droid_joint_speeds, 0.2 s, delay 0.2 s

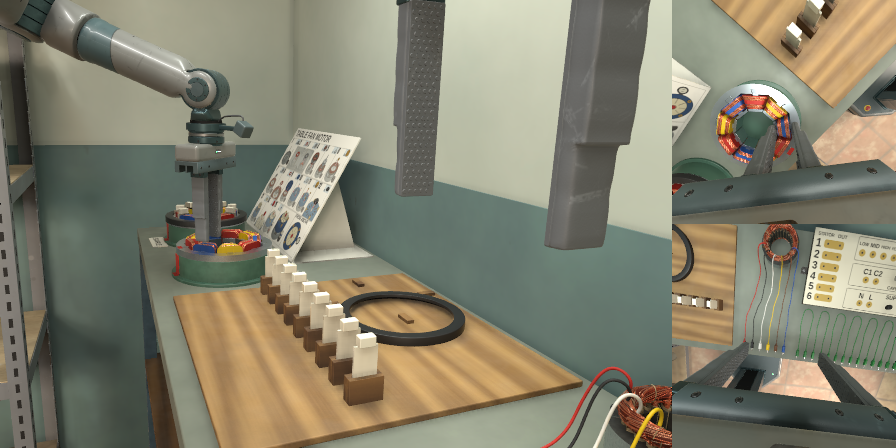R joints 80 51 -78 130 -92 97 -102, 466 -233 286, 0 0 -100, 0 -100 0, 128. L joints 45 81 -71 109 74 -69 -12, 436 534 93, 0 1 -100, -66 -75 0, 30. Torso joints 833. Base. Camera 286 -477 331, 36 91 -21, 93 -37 3

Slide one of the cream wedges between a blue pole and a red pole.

[0.00, 0.00, 0.00, 0.01, 0.00, 0.00, 0.01, 0.00, 0.13, -0.51, 0.15, -0.04, -0.10, -0.38, 1.62, 0.77, 0.000, 0.000, 0.000, 0.00]
